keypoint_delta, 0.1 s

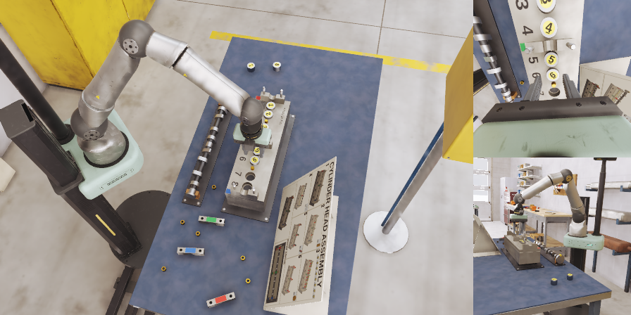R -30 1188 716, 1 100 -1, 96 -2 -27, 43. Base. Camera 1347, -6 86 51, 100 7 0

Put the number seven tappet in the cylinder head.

R500465535499500499499500499 B500500500
